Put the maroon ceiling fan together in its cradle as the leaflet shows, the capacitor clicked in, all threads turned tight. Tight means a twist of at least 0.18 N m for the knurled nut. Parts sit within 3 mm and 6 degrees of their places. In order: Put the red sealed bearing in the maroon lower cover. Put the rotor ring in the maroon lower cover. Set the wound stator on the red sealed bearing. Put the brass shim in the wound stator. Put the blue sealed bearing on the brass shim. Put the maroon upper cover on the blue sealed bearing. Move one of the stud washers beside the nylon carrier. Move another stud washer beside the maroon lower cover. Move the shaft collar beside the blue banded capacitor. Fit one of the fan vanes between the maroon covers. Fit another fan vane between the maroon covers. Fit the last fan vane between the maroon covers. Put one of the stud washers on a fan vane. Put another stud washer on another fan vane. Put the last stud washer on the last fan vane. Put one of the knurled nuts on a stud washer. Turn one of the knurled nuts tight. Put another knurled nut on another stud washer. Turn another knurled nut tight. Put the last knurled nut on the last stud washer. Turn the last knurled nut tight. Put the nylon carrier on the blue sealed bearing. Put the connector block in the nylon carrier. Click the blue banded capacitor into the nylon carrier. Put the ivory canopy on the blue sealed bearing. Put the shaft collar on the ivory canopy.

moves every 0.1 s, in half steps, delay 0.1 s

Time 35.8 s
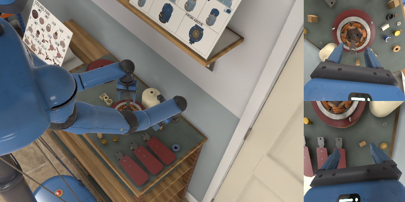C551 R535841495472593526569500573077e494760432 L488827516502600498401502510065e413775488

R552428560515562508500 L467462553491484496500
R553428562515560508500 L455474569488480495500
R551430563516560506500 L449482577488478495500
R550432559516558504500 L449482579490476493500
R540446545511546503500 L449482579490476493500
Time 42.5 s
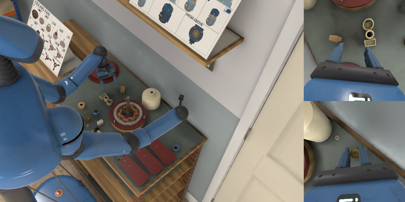C551 R551860517499583556600500503029e491806432 L463858558520596482407513465065e401818508

R423438499
R419438500
R419438502
R419438502
R419438500
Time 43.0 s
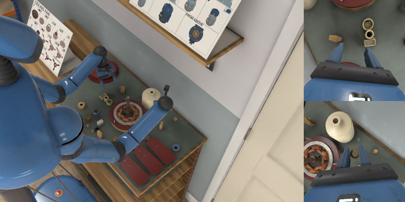C551 R527840517499583556600499503029e478816427 L462858558521596482407513465065e401818508

R419436500
R419438500
R419438500
R419438502498500501500
R419442502
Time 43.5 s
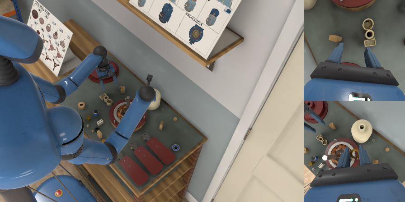C551 R507825516499583556600499503029e470819428 L462858558521596482407513465065e401818508

R419460500
R423482499
R444502501
R467514501
R485514500
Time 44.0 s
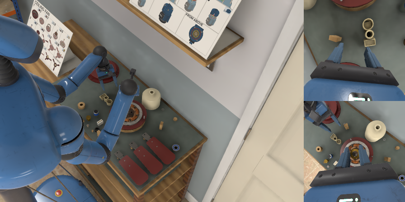C551 R490822517499583555600500503029e463821428 L462858558521596482407513465065e401818508

hold
hold
hold
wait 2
R499504498
R501508498
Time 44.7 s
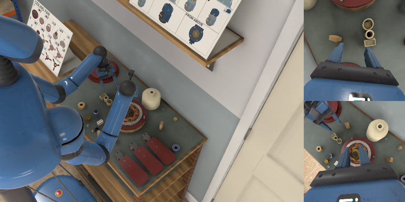C551 R490822517499583556600500503029e462822427 L462858558521596482407513465065e401818508

R501512498
R499518498
R500528500
R500540500
R500560500
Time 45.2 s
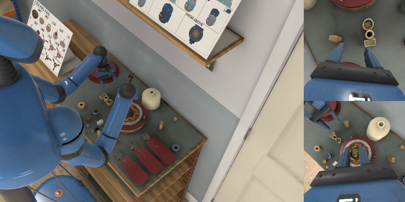C551 R490829516499583555600500503029e461823424 L462858558521596482407513465065e401818508

R500576500
R499582498
R499578498
R499560498
R500538500
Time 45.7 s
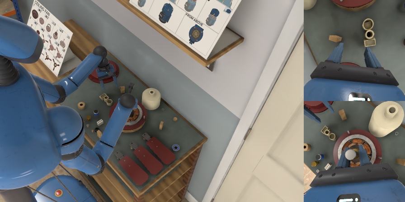C551 R490848516498583555600500503029e457826416 L462858558521596482407513465065e401818508

R500520500
R498510501500500500514
hold
hold
R500500500
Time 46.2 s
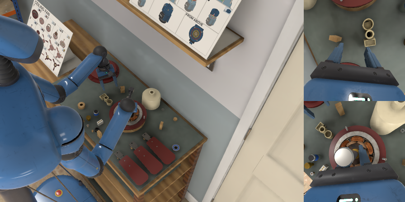C551 R490853516499583556600500503031e456827415 L462858558521596482407513465065e401818508

hold
hold
hold
hold
R501488487500502500500
R504480470500504500515
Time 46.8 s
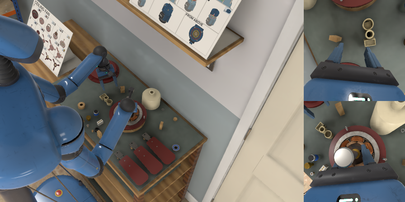C551 R490852515499583556600500502043e456827415 L462858558521596482407513465065e401818508

R509482443500508500500
R515490419500512500500
R522498409500516500500
R530506406500520500500
R539512408500522500500
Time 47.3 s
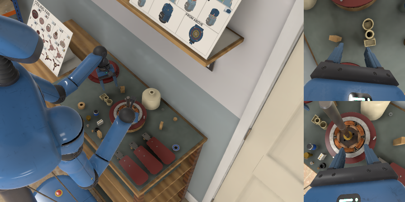C551 R495850494506583556599500490058e450830400 L462858558521596482407513465065e401818508

R547512410500522500500
R558512417498524501500
R569512427498526501500
R580514438500526500500
R589514448499526498500
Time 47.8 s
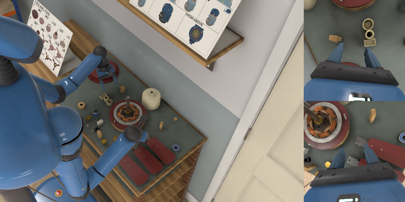C551 R512853473518583553594501467058e445831392 L462858558521596482407513465065e401818508

R597512462499526498500
R601512476499524498500
R603512488500522500500
R603512496500522500500
R601514505499522498500
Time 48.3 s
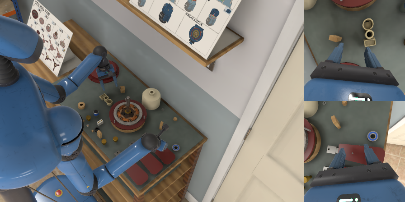C551 R539857467529583548585501447058e456830399 L462858558521596482407513465065e401818508

R594516511498518499500
R572516513500514500500
R548512509499510498500
R524506504
hold
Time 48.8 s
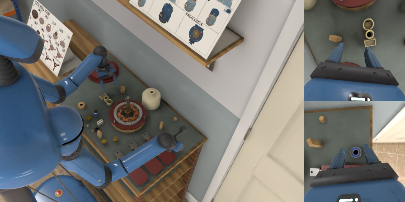C551 R556860469535583544579500438058e467827404 L463858558520596482407513465065e401818508

hold
hold
R499508502
R499518502
R498524501
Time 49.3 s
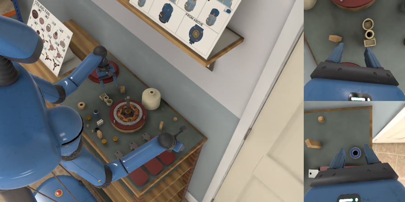C551 R556862469535583544579499438058e467827404 L462858558521596482407513465065e401818508

R500524500
R500518500
R499510498
hold
hold
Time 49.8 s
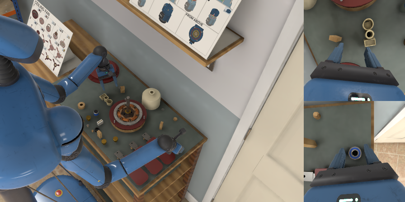C551 R556867469535583544579499438058e467827404 L462858558521596482407513465065e401818508

R500500500501500502460
R500500500501500502460
R500498500500500500460
hold
R498500501500500500460
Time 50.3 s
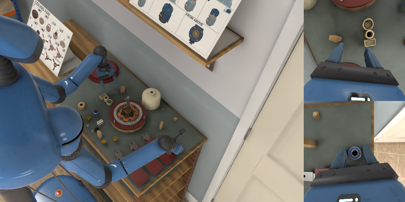C551 R556866469534583544579500438040e467827404 L462858558521596482407513465065e401818508

R500500500500500500460
hold
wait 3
R493482504500498500500
R483464513500496500500
R461450530500488500500
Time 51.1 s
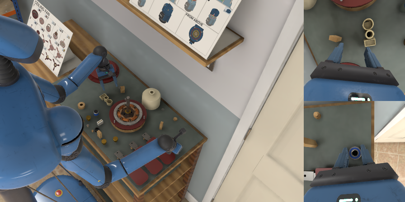C551 R555864470534583544579500439039e466827404 L462858558521596482407513465065e401818508

R438442544500480500500
R423440553500478500500
R420440556500476500500
R421440558502474499500
R423438557502474501500
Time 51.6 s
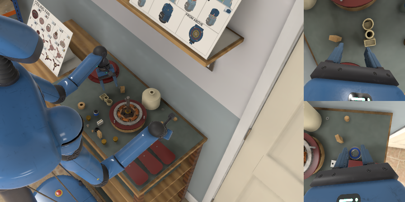C551 R537848483526583549589499455039e463827407 L462858558521596482407513465065e401818508

R423438557501476502500
R421438558500476500500
R418440556500474500500
R420440556500474500500
R420440556500476500500
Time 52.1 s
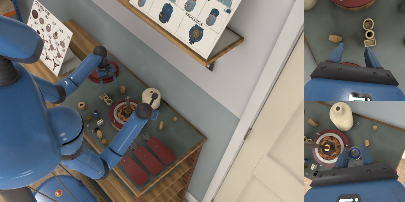C551 R515832498514583554597499477039e464825415 L462858558521596482407513465065e401818508

R420440556501476502500
R420448556501476502500
R423460553500476500500
R439484542500480500500
R460504528501486502500
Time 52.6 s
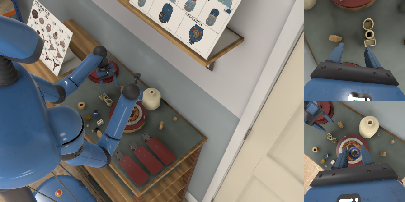C551 R494819513501583556600499499039e463821427 L462858558521596482407513465065e401818508

R481506514
hold
hold
hold
R499504498
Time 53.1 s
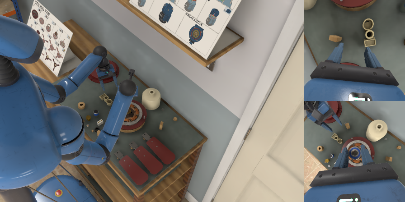C551 R490820516498583556600500503039e463821427 L462858558521596482407513465065e401818508

R499508498
R499512498
R499516498
R500528500
R500540500
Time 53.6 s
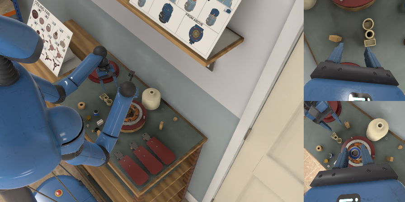C551 R490824516498583556600500503039e461823425 L462858558521596482407513465065e401818508

R500558500
R500576500
R500584500
R499580498
R499558498
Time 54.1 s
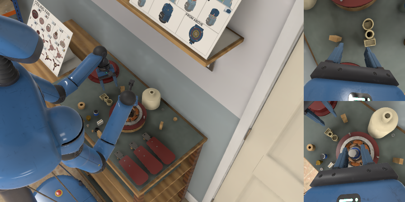C551 R490843516498583556600500503039e457826417 L462858558521596482407513465065e401818508

R500536500
R500520500
R500510500500500500513
R500504500
hold
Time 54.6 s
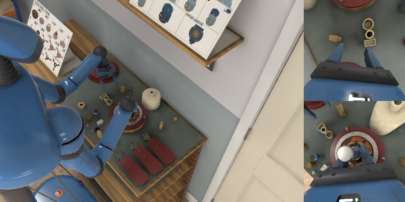C551 R490851516498583556600500503044e456827415 L462858558521596482407513465065e401818508

hold
hold
hold
R500480492 L494496514496486499500
R502458485 L486494533491470498505
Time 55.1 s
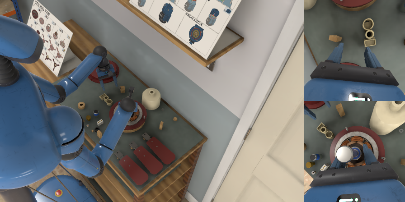C551 R490849515498583556600500503052e457827415 L462858559521596482409513461065e401818509

R504430491 L481490557485450498500
R506406498 L475488573480436495500
R509398502 L473484582481430493500
R512402505 L472484585482428488500
R522424511 L472484587484428486500
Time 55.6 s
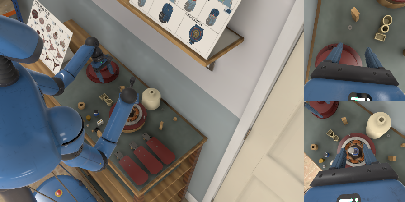C551 R493823515498583556600500503052e462823424 L455854582540590484453506412070e397813519

R537454514 L474484586485430483500
R560488523 L475488580489434484500
R577518530 L478494570492442486500
R584540533 L486508547497462488500
R585552530 L494520524498482494500
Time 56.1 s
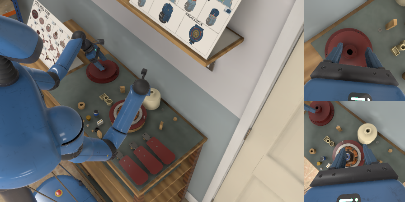C551 R509824521498583555600500503052e472816432 L449853599555583500500500400070e391812524

R585558530 L496516509499492498500
R583558531 L499504502
R583558531
R579556530
R562544522
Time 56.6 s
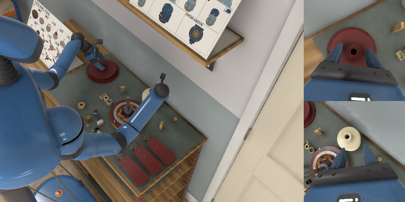C551 R532840530497583556600501503052e483808437 L449855600556583502504500400070e390812524

R542530515
R521516509
hold
hold
hold
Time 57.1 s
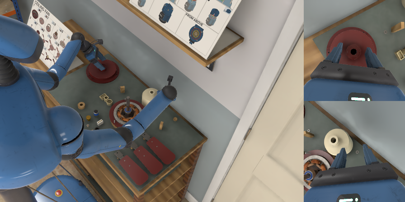C551 R538844532498583556600500503052e486804439 L449855600556583502503500400070e390812524

hold
hold
hold
hold
R498498501 L499506498
L499516498500498500500
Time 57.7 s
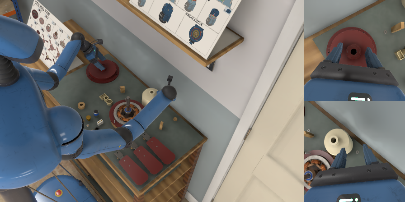C551 R538844532498583556600500503052e486805439 L449856600556583502503500400070e390812524

L499522498
L500524500
L500518500
L500510500
hold
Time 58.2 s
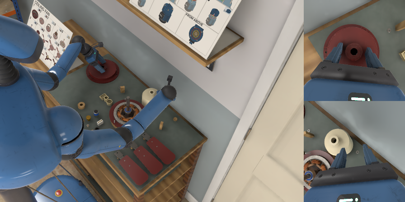C551 R538844532498583556600500503052e486805439 L449861600556583502504500400070e390812523

hold
L500498500500500500460
L500500500500500500460
L500500500500500500460
hold
L499498498500500500460
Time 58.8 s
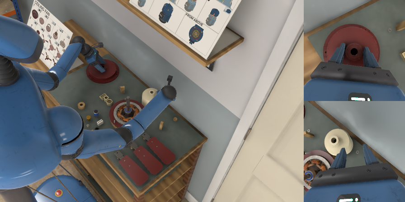C551 R538844532498583556600500503052e486805439 L449861600556583502504500400052e390812523

L499498498502500499490
L499498498502500499490
L499498498500500500490
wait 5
L499478498
L501458496
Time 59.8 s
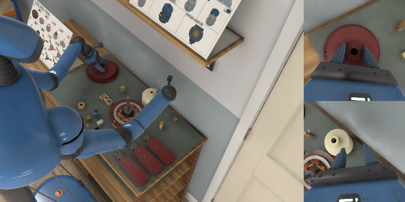C551 R538844532498583556600500503052e486805439 L449861600556583502504500400052e390813523

L508440485502500499500
L516432467
L527432442
L539436423503502497500
L544440413
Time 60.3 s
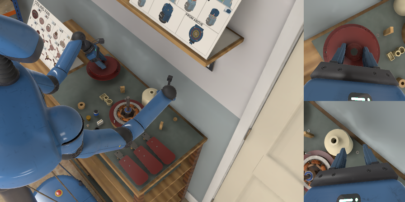C551 R538844532498583556600500503052e486805439 L454846591556583503505500400052e391817516

L544440413501500498500
L543440415
L543442415501502496500
L543440415
L542440413
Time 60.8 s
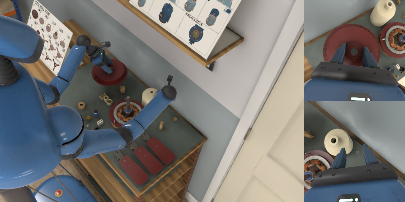C551 R538845532498583556600500503052e486805439 L466831567557582504504502400052e395821505

L542440413501500498500
L542440413501500496500
L544442413
L544446413
L545462408
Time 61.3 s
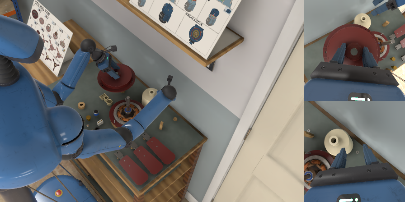C551 R538844532498583556600500503052e486805439 L477816544558581505505503400052e402822499

L548480404
L547494402498502501500
L544504407495502504500
L533514426495500504500
L521522448499500502500
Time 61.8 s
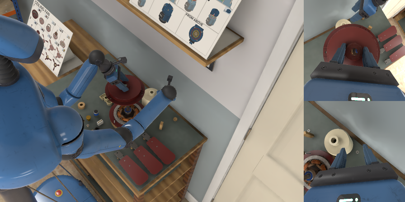C551 R538844532498583556600500503052e486805439 L490814518557582503504500400052e407822489

L509532473
L502534491
L498522499
hold
hold
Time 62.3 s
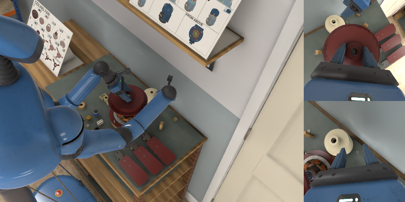C551 R538844532498583556600500503052e486805439 L492822513556583503504500400052e403824486

hold
L498500501
L498504501
L498510499
L498514499
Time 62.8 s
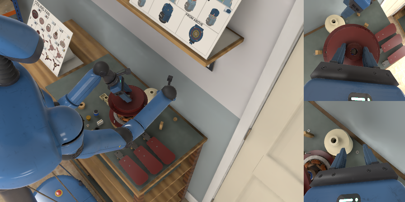C551 R538845532498583556600500503052e486805439 L492823513556583503504500400052e402825485

L498524499
L498536501
L498554499
L498566499
L498560499
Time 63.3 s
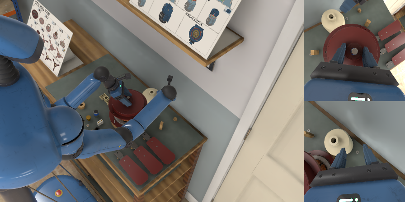C551 R538845532498583556600500503052e486805439 L492835513556583503504500400052e396827482

L498544499
L498526499
L498514499
L498506499
L500504500
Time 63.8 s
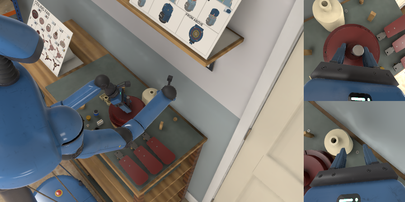C551 R538845532498583556600500503052e486805439 L492845513556583503504500400052e392828481

L500506500
L498506499
L498506499
L498504499
hold
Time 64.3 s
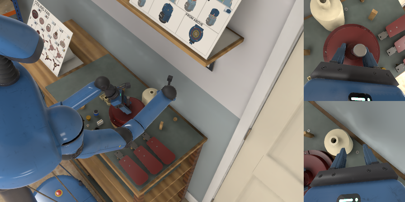C551 R538845532498583556600500503052e486805439 L492848513556583503504500400052e392828480

hold
hold
L498498499
L498500501
L498504501
L500508500
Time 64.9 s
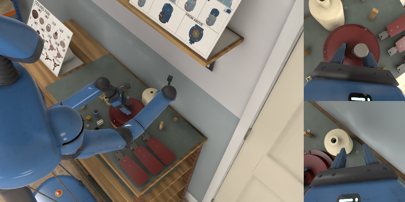C551 R538845532498583556600500503052e486805439 L492849513556583503504500400052e391828480

L499510498
L499510498500500500512
hold
hold
hold
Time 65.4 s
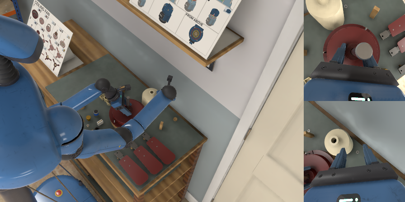C551 R538844532498583556600500503052e486805439 L492851513556583502504500400064e391828480

hold
hold
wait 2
L490484501
L482470501
L471470506501504502500
